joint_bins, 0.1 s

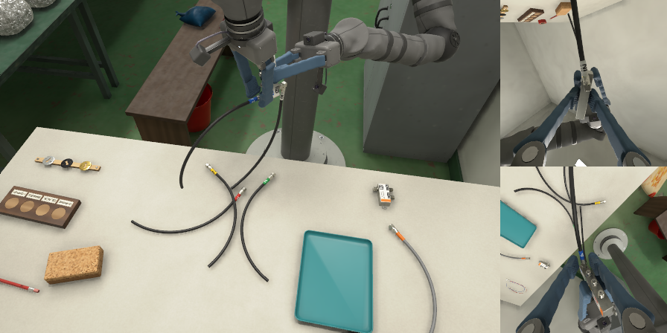R joints 88 5 -59 42 132 -145 -46, 661 -76 266, -13 10 -99, -65 -76 1, 22. L joints 37 25 -52 112 -3 -29 39, 620 -58 289, 75 -65 13, 58 74 34, 16. Camera 1228 13 753, -61 -13 -78, -16 99 -4

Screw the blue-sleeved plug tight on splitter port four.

128 128 128 128 128 128 128 45 123 124 137 126 143 130 143 0
